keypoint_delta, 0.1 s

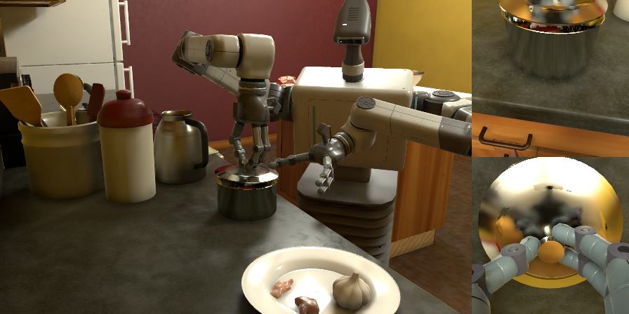R 24 296 953, -6 100 -6, 66 0 -75, 11, tips 0 -17 145, 12 9 146, -12 13 146. L 135 356 1022, -80 35 -50, -53 0 85, 126, tips 0 92 135, 12 -90 136, -12 -90 136. Camera 410, 0 29 96, 100 1 0

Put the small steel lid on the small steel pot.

R494503497517501498502501515t500517493i500488495m500487494 L500500500t500500500i500500500m500500500
